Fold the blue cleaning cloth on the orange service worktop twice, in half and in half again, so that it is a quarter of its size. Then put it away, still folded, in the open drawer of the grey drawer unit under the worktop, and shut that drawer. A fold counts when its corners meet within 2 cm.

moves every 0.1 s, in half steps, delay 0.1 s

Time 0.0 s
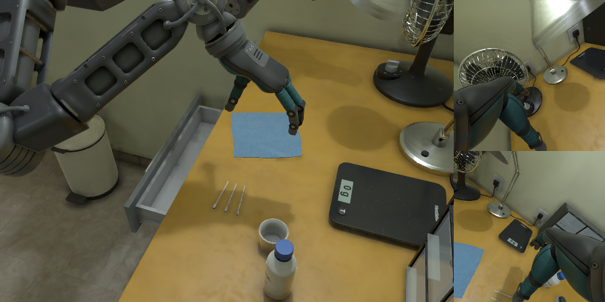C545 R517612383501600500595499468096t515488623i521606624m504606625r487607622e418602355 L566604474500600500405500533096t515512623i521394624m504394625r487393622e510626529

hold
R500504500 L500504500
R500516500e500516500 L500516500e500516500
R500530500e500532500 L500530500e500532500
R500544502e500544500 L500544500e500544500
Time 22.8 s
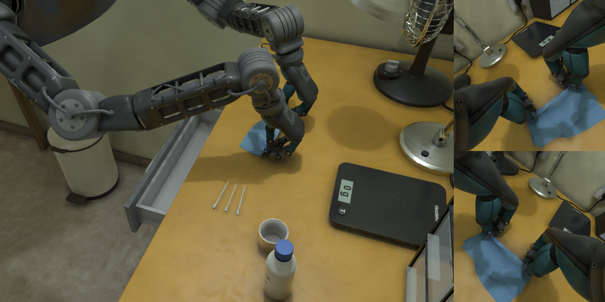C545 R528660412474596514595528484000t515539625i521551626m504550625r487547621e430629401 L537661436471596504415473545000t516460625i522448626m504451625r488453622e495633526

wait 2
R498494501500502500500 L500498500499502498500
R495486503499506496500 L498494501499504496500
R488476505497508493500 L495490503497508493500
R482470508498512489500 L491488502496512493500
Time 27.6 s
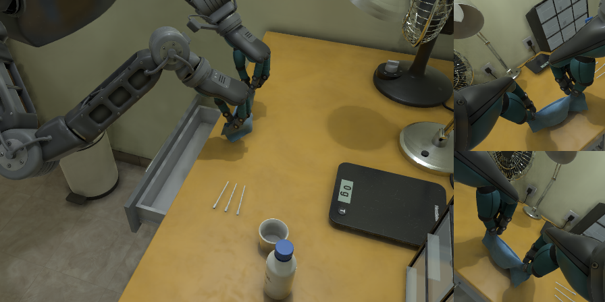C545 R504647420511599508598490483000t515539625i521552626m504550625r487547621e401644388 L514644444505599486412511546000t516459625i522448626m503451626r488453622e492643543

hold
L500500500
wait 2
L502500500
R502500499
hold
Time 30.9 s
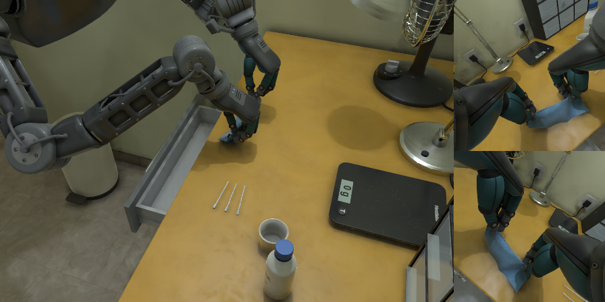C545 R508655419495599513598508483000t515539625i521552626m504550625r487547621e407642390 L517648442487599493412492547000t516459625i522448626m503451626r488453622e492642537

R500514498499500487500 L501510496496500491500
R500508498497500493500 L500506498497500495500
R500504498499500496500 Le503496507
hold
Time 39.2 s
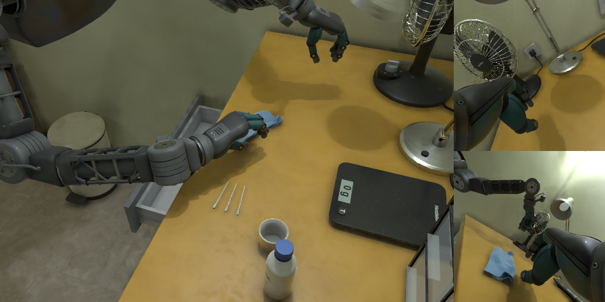C545 R514655414558569542556428541028t515525624i521568625m504568625r488569622e389658400 L561636462514599507401514498028t515475625i521431626m504432625r488431622e502627538

R496498501490500508500
R493496503482500514500
R489494504475502519500e496470454
R487492501470502524500
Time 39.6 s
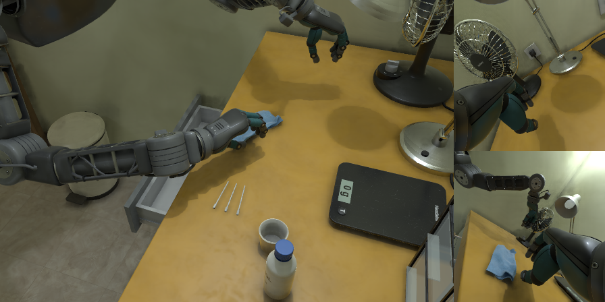C545 R513655414553577536561436547028t515525624i521568625m504568625r488569622e389656397 L561636462514599507401514498028t515475625i521432626m504432625r488431622e502627538

R487494501469502526500
R487494503469502526500
R486494505470502524500
R488496505470502524500
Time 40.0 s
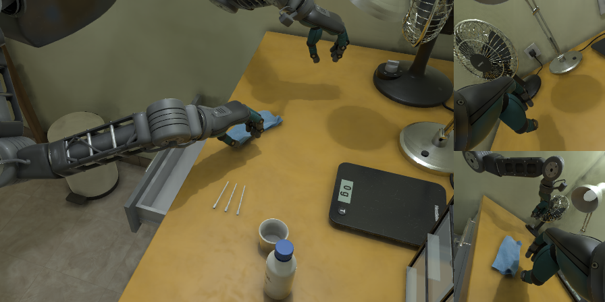C545 R510655414539591516571460557028t515525624i521568625m504568625r488569622e390649388 L561636462514599507401514498028t515475625i521432626m504432625r488431622e502627538

R491498504469502526500
R493500504469500526500
R497504505469500526500
R501510506469500526500
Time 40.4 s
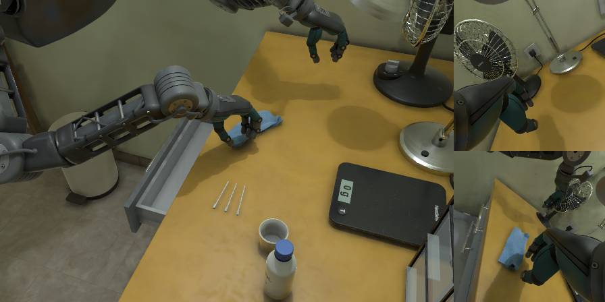C545 R507655414522597495577486562028t515525624i521568625m504568625r488569622e396643384 L561636462514599507401514498028t515475625i521432626m504432625r488431622e502627538

R505514505470500524500
R505516505475500521500
R503516505479500518500
R501518504487500511500
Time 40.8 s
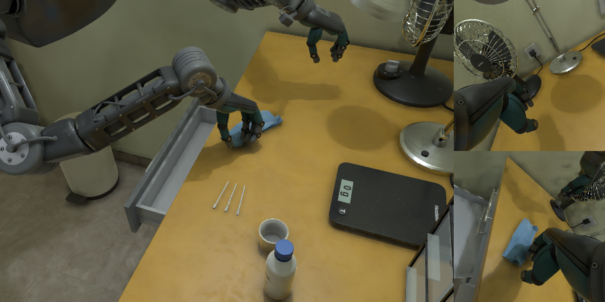C545 R507658414506597475577511562028t515525624i521568625m504568625r488569622e406637385 L561636462514599507401514498028t515475625i521432626m504432625r488431622e502627538

R501520502492500506500
R500516500
R500510500
hold
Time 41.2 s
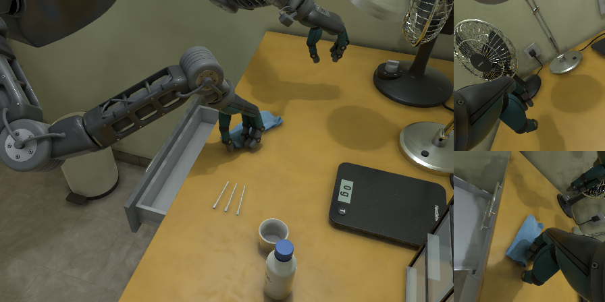C545 R507661415502596471577518562028t515525624i521568625m504568625r488569622e409637386 L561636462514599507401514498028t515475625i521432626m504432625r488431622e502627538

hold
Ri500501501
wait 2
R500506498i500502501
R505506495
R509506490
R511506486i500504500
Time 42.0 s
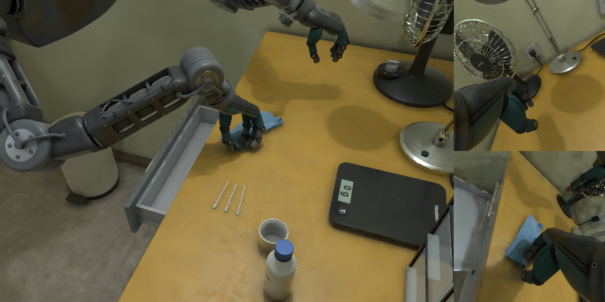C545 R508661415502596471577517562027t515525624i521566625m504568625r488569622e409637386 L561636462514599507401514498028t515475625i521431626m504432625r488431622e502627538

R511506488
R508506492i500505501
hold
Ri501505501
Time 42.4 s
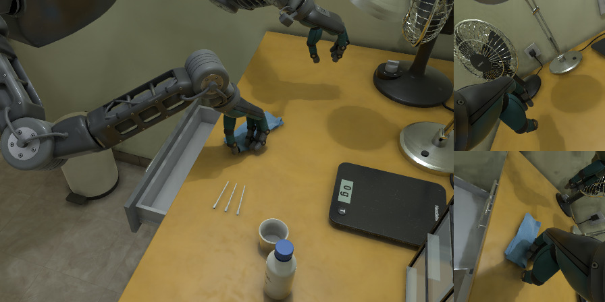C545 R510661412502596471577517562028t515525624i521567625m504568625r488569622e410636386 L561636462514599507401514498028t515475625i521432626m504432625r488431622e502627538

Ri501505501
Ri501506501
R500506498
R503506497500498500500
R508506494500494500500
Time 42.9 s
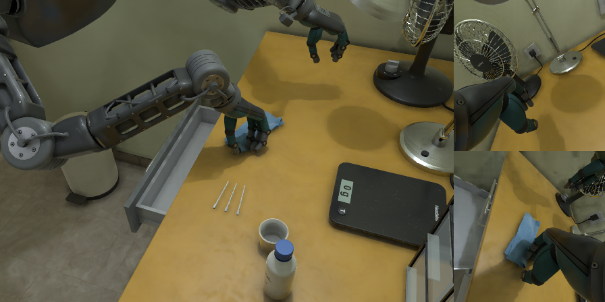C545 R511661412502596471577517562028t515525624i521567625m504568625r488569622e410636386 L561636462514599507401514498028t515475625i521432626m504432625r488431622e502627538

R517506490500492502500i500506501
R525506483500488502500
R531506481500486500500
R531506481500486500500
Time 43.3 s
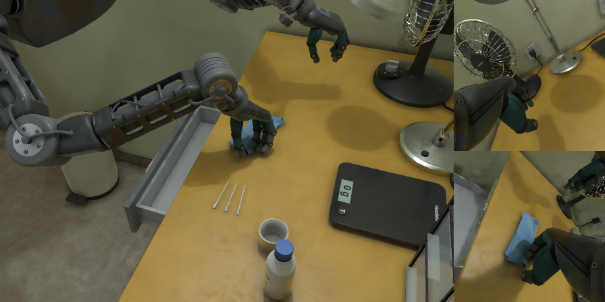C545 R515661410504596471572517567029t515525624i521569625m504568625r488569622e413634387 L561636462514599507401514498028t515475625i521432626m504432625r488431622e502627538

R533506481498484500500
R535506484500484500500i500504501
R534506485500486502500
R531508489500488502500i500503501
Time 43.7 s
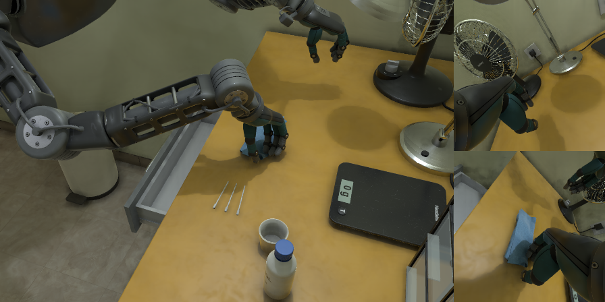C545 R522661406508596472564517575029t515525624i521569625m504568625r488569622e418631389 L561636462514599507401514498028t515475625i521432626m504432625r488431622e502627538

R522508493498490500500
R514508495498492500500
R507506496
hold
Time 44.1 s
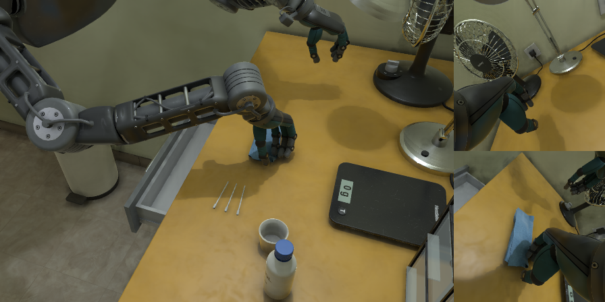C545 R526661405509596472559517579029t515525624i521569625m504568625r488569622e423628391 L561636462514599507401514498028t515475625i521432626m504432625r488431622e502627538

R500508500
Ri500503501
R498506500t500494500i500510501m500507500r500506500
R498500500t500492500i500514500m500509500r500509500
R498492500i500515500r500507500
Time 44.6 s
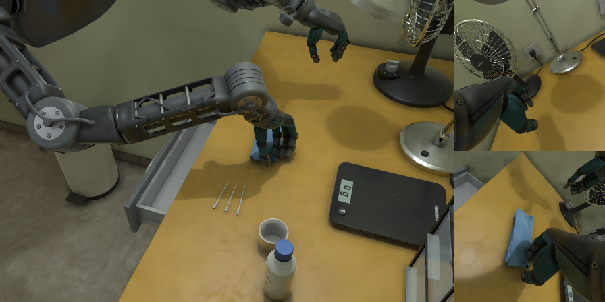C545 R527660404509595472559517579038t515520624i521574626m504574625r488574622e423628391 L561636462514599507401514498028t515475625i521432626m504432625r488431622e502627538

R499482504502506500500i501512500
R496472507504512501500i501504500
R493472513505526503500i500496500
R490480518507540506500i500493499
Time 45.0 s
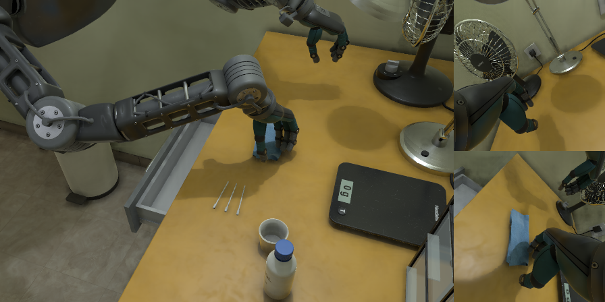C545 R526656406506596473566516573048t515517624i521583626m504577625r488577622e423627391 L561636462514599507401514498028t515475625i521432626m504432625r488431622e502627538

R486490525511550507500
R483494529513556507500i500497500
R481496528513560507500
R483496527511560507500
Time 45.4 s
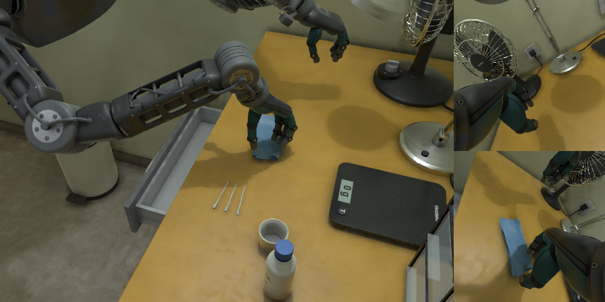C545 R522654411494598480586515549046t515517624i521577625m504577625r488577622e422629391 L561636462514599507401514498028t515475625i521432626m504432625r488431622e502627538

R483498527513560507500
R481496528513558507500
R481496526513556507500
R482498523511554507500
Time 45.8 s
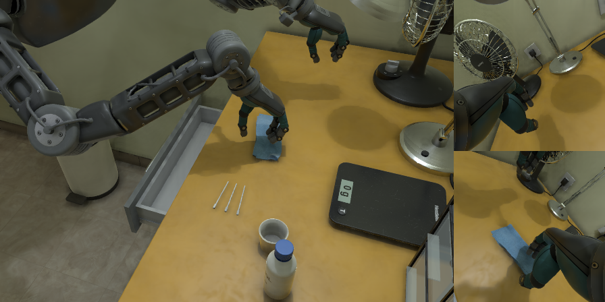C545 R518654417483598494598517510045t515517624i521577626m504577625r488577622e421633393 L561636462514599507401514498028t515475625i521432626m504432625r488431622e502627538

R488498518507542506500
R491498512505526503500
R496500507503512503500
hold
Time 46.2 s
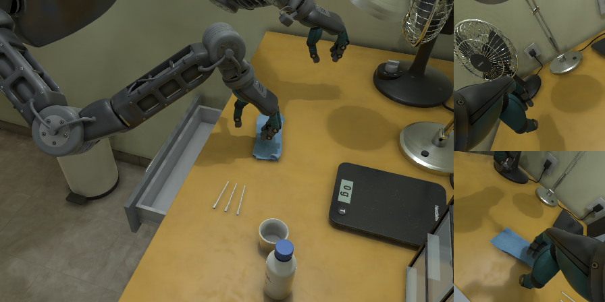C545 R515653421480598505597521485045t515517624i521577626m504577625r488577622e421636396 L561636462514599507401514498028t515475625i521431626m504432625r488431622e502627538

hold
hold
R497508503
R494518507
R491528510
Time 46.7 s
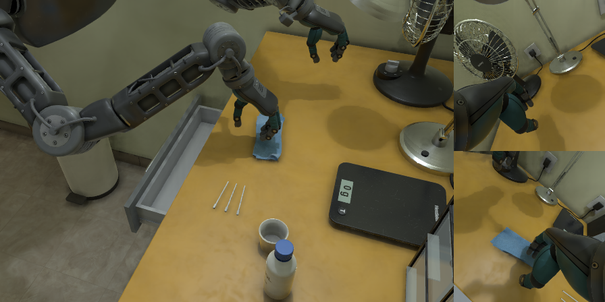C545 R515654421479598505597521485045t515517624i521577626m504577625r488577622e421636396 L561636462514599507401514498028t515475625i521431626m504432625r488431622e502627538

R491532512
R494528509
R499520504
R508512500
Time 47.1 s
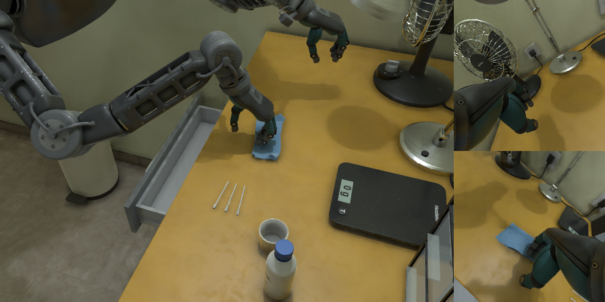C545 R514660423479598505597521485045t515517624i521577626m504577625r488577622e419639397 L561636462514599507401514498028t515475625i521431626m504432625r488431622e502627538

R515508499
R521506497
R526506496m500502501
R526504496i500504500
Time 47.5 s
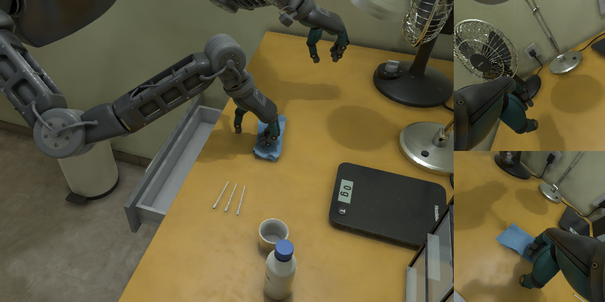C545 R517661423480598505597521485043t515517624i521574625m504575624r488577622e421638398 L561636462514599507401514498028t515475625i521432626m504432625r488431622e502627538

R519504498
R511506498i500504500m501503501
Ri500504501m501503502
hold
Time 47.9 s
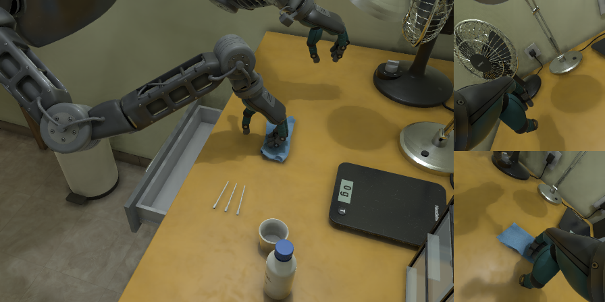C545 R521661422480598505597521485044t515517624i521575625m504575625r488577622e424636399 L561636462514599507401514498028t515475625i521432626m504432625r488431622e502627538

Ri500504501m500504502
R498506501i500504500
Rt500501500i501502500m500501501r500499500
R498502501t500512500i500489500m500490500r500488500
R498494500t501509499i500495500m500497499r500493500
R501482496500502500500t500504500i500496500m499495500
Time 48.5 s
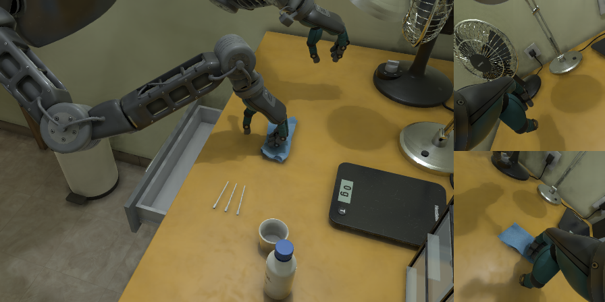C545 R521660422480598505597520485039t515520624i521574625m505573626r488574622e424636399 L561636462514599507401514498028t515475625i521431626m504432625r488431622e502627538

R506468491501502496500t500503500i500495500m499495500r500496500
R514468477500502492500i500495500m500495500r500496500
R523476456501502486500t500503500
R528486441503504480500t501508498i500495499m500497499r500494500
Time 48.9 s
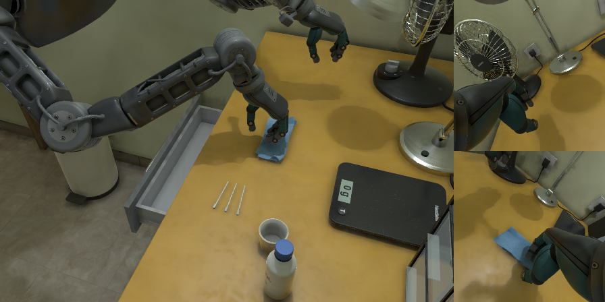C545 R522655420483598505597518484025t515526624i521566626m504566625r488566622e424635398 L561636462514599507401514498028t515475625i521432626m504432625r488431622e502627538

R532492434501504478500t502518495i500490497m500494498r500499500
R530496443501504480500t500504499i500497499m500499499r500501500
R522498460502504484500t499494502i500504501m500502501
R511500478
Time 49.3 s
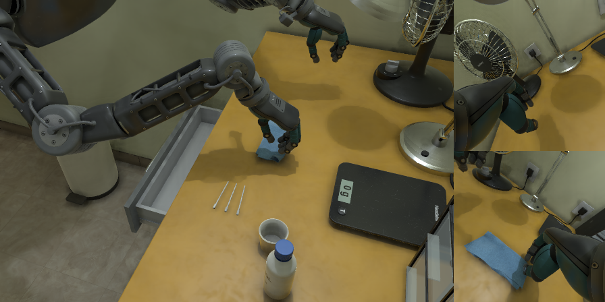C545 R529653408497600507598505482006t516539621i521559623m504562624r488564622e422634395 L561636462514599507401514498028t515475625i521432626m504432625r488431622e502627538

hold
hold
hold
hold
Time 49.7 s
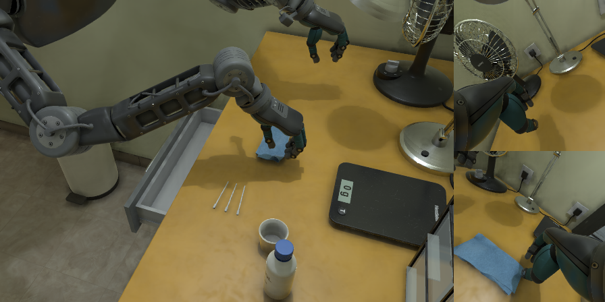C545 R531653405500600507598501481021t515529624i521565625m504565625r488565622e421635395 L561636462514599507401514498028t515475625i521431626m504432625r488431622e502627538

R499508504499502498500
R496516509499506498500
R492528515500510500500
R492534517500512500500e487516503
R493536513500508498500
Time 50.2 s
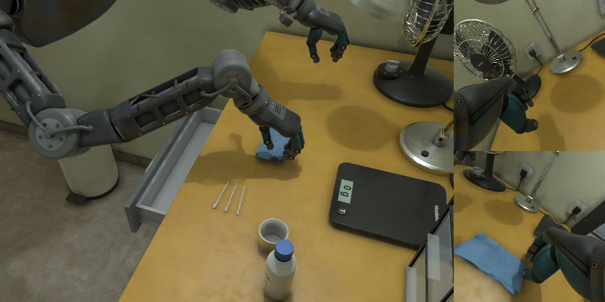C545 R530656407502600507597500477021t515529624i521565625m504565625r488565622e420637395 L561636462514599507401514498028t515475625i521431626m504432625r488431622e502627538

R494528507500506498500
R497518503
R501510502
R500508500
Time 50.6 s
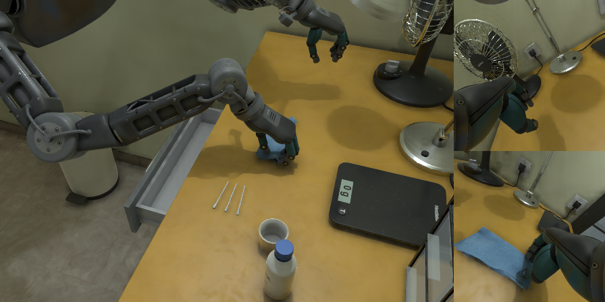C545 R529662409503600507596499472021t515529624i521565625m504565625r488565622e418639396 L561636462514599507401514498028t515475625i521431626m504432625r488431622e502627538

hold
hold
Rt500506500i500495500m500495500r500494500
R500510500
Ri500495500m500495500r500494500
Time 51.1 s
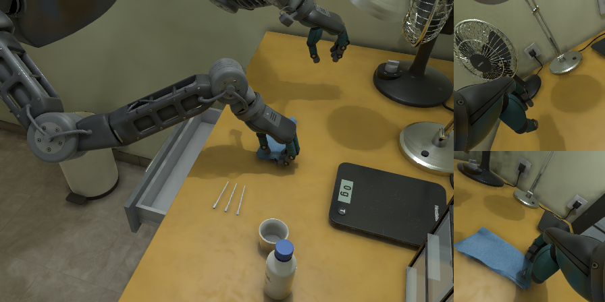C545 R529662409503600507596499472020t515529624i521564625m504564625r488564622e418639396 L561636462514599507401514498028t515475625i521432626m504432625r488431622e502627538

Rt500505500i500495500m500495500r500494500
R498508501t500504500i500495500m500495500r500494500
Rt500505500i500495500m500495500r500494500
Rt500505500i500495500m500495500r500494499
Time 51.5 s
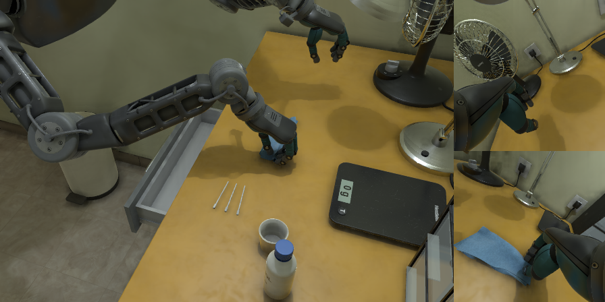C545 R529662409503600507596499472007t515535625i521557626m504557625r488556622e418639396 L561636462514599507401514498028t515475625i521431626m504432625r488431622e502627538

Rt500505500i500495500m500495500r500494499
R498506500t500506500i500494500m500494500r500495500
Rt500502499i500493498m500494499
Rt500507498i500496499m500497499
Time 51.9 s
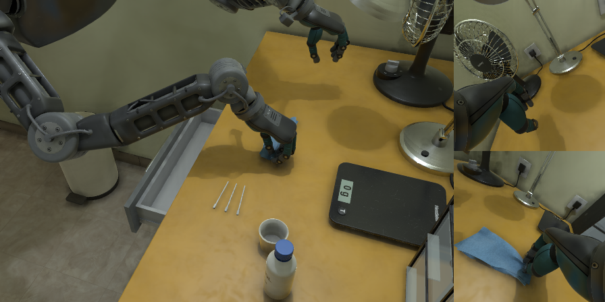C545 R529662409503600507596499472000t515537626i521553626m504552626r488549622e418639396 L561636462514599507401514498028t515475625i521432626m504432625r488431622e502627538

Rt501513496i499494498m501496498
Rt501518494i499493497m501496497
Rt501517495
hold
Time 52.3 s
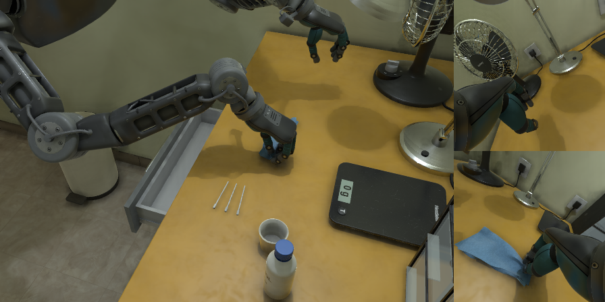C545 R529662409503600507596499472000t515537625i521551626m504551626r488547622e418639396 L561636462514599507401514498028t515475625i521432626m504432625r488431622e502627538

Rm500495498
R498506500
R498500500
R498494501498500501500
R497480503
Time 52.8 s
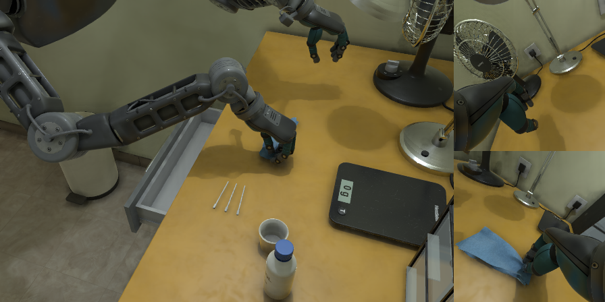C545 R529661409503600507596499472000t515539625i521552626m504552626r488547622e418639396 L561636462514599507401514498028t515475625i521431626m504432625r488431622e502627538

R498462508498500501500
R497448512498500501500
R498440516496500501500
R497436522
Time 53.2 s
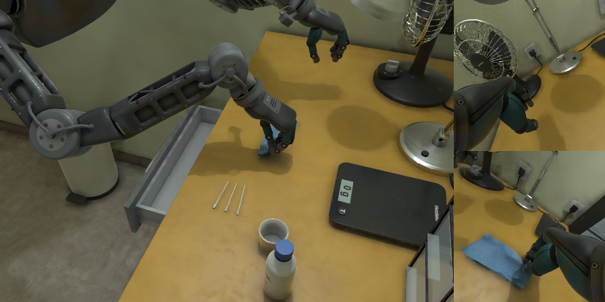C545 R528652411502600504596500472000t515539625i521552626m504552626r488547622e421636396 L561636462514599507401514498028t515475625i521432626m504432625r488431622e502627538

R495436530
R492434533500498502500
R494436535
R493436537
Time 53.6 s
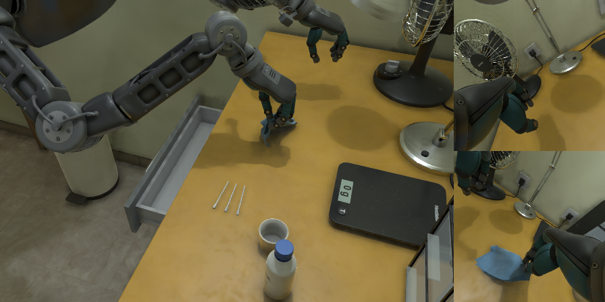C545 R527640417501600504596500473000t515539625i521552626m504552626r488547622e424633396 L561636462514599507401514498028t515475625i521432626m504432625r488431622e502627538

R495440540e524468504
R495444538e522458493
R496448536e519452488
R496460528e515460489
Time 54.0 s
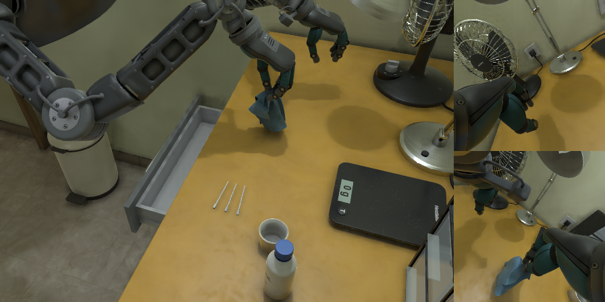C545 R526628424501600503596500473000t515539625i521552626m504552626r488547622e429626397 L561636462514599507401514498028t515475625i521431626m504432625r488431622e502627538

R499472520e510468492
R500486510e505482495
R499494504
hold
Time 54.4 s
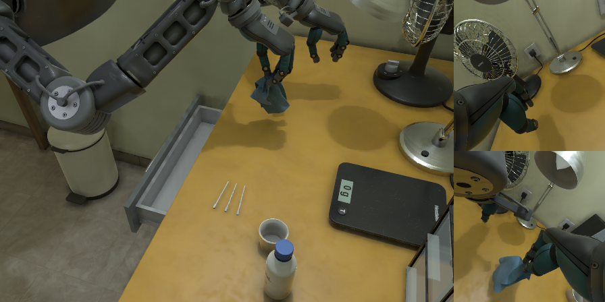C545 R525623428501600503596500473000t515539625i521552626m504552626r488547622e431620395 L561636462514599507401514498028t515475625i521432626m504432625r488431622e502627538

hold
hold
hold
hold
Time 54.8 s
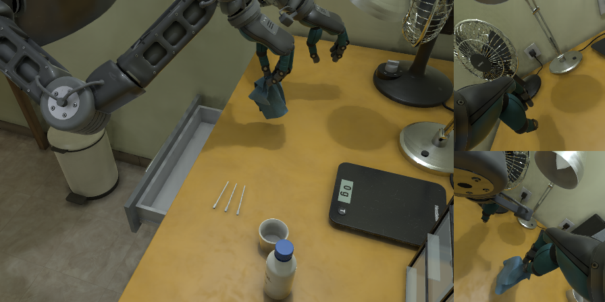C545 R525623428501600503596500473000t515539625i521552626m504552626r488547622e431620395 L561636462514599507401514498028t515475625i521432626m504432625r488431622e502627538

hold
hold
R497506493
R495512485
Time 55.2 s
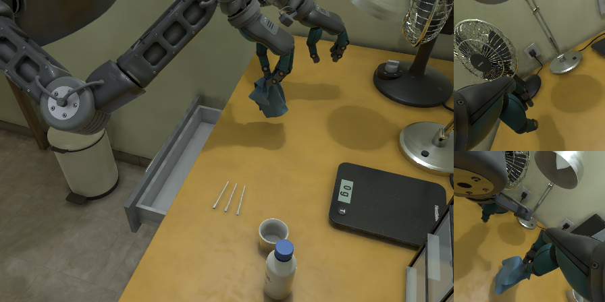C545 R525623428501600503596500473000t515539625i521552626m504552626r488547622e431620395 L561636462514599507401514498028t515475625i521431626m504432625r488431622e502627538

R490524471
R489534460501502502500
R490542455505502505500
R491546453506500508500
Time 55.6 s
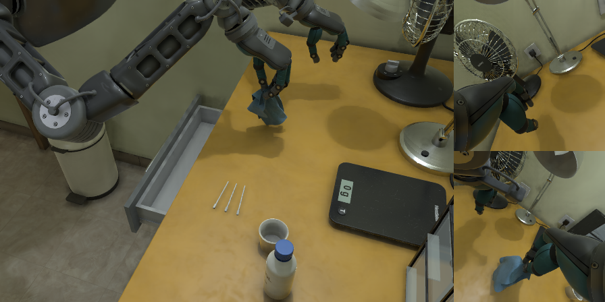C545 R523628422500600504596502472000t515539625i521552626m504552626r488547622e428622392 L561636462514599507401514498028t515475625i521432626m504432625r488431622e502627538

R493546453506500508500
R494546455507500506500
R496544458507500506500
R496542464505500505500
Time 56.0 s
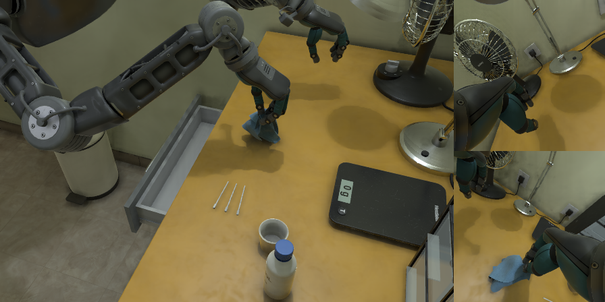C545 R522638412495599509596508473000t515539625i521552626m504552626r488547622e423626389 L561636462514599507401514498028t515475625i521431626m504432625r488431622e502627538

R498530473
R500520484502500500500
R500510492
hold
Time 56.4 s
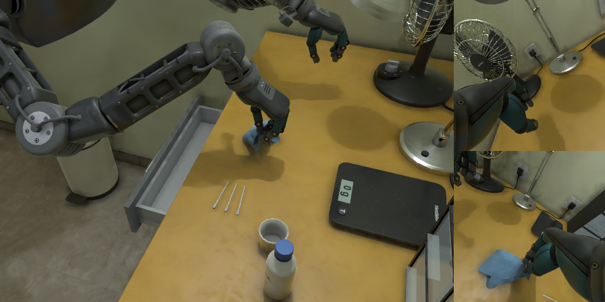C545 R521644408493599511596510473000t515539625i521552626m504552626r488547622e420628388 L561636462514599507401514498028t515475625i521431626m504432625r488431622e502627538

hold
hold
hold
hold
